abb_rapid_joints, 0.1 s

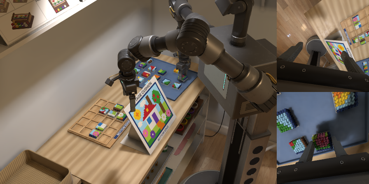R joints 14 97 -116 106 12 -9 -38, 6 -617 49, 0 0 -100, -84 -54 0, 49. L joints 136 -13 -139 83 -31 50 -166, 536 -20 435, 0 0 -100, 0 -100 0, 110. Torso joints 845. Base. Camera 786 1043 1330, -21 -76 -61, -96 29 -3
T_ROB_R: MoveAbsJ [14.1,96.7,-116.1,106.1,11.8,-9.3,-37.8], vmax, fine, tool0;
T_ROB_R: g_MoveTo 48.9;
T_ROB_L: MoveAbsJ [136.2,-13.4,-139.3,83.4,-30.5,50.4,-165.7], vmax, fine, tool0;
T_ROB_L: g_MoveTo 110.0;
Set_torso [845.1];
Set_base [0.0,0.0,0.0];

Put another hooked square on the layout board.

T_ROB_R: MoveAbsJ [15.8,100.0,-111.3,109.7,5.2,-9.9,-37.9], vmax, fine, tool0;
T_ROB_R: g_MoveTo 38.9;
T_ROB_L: MoveAbsJ [136.1,-13.5,-139.4,83.2,-30.5,50.5,-165.8], vmax, fine, tool0;
Set_base [0.0,-0.1,0.0];
